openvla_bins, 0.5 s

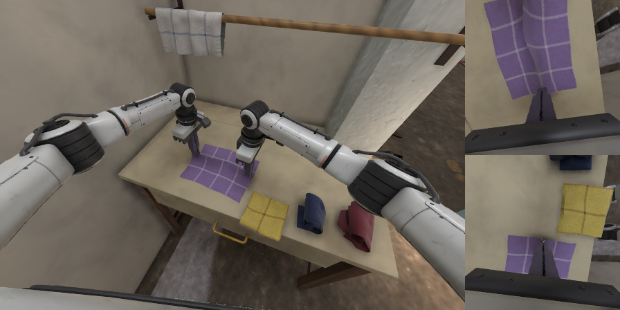R 60 66 649, 1 66 75, -46 67 -58, 2. L -150 -8 715, 0 66 75, -45 67 -59, 2. Base. Head 6 49. Camera 1358, 0 -66 -75

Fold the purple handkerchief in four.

127 99 94 137 130 123 10 128 99 95 134 130 125 10 128 128 128 128 128
